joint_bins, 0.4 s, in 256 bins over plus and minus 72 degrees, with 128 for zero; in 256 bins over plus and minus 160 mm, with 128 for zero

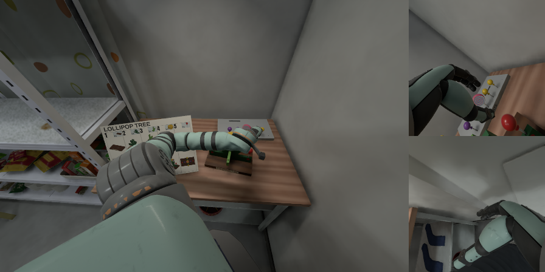R joints -56 35 -8 133 63 -24 78, 166 -224 56, 44 86 -27, 55 -50 -67, 81, tips 13 -10 103, 18 89 104, 3 90 105. L joints 20 54 -26 125 31 -96 94, 486 314 181, 36 16 -92, -88 -28 -39, 47, tips 13 -9 105, 17 -69 105, 4 -69 106. Torso joints 306. Base. Head 56 42. Camera 69 70 639, 37 61 -70, 83 -56 -5

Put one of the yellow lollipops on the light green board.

128 128 128 128 128 128 128 255 128 128 128 128 128 128 128 128 128 152 111 123 91 116 122 135 150 128 128 128 128 128 128 128 128 128 127 128 128 128 128 128
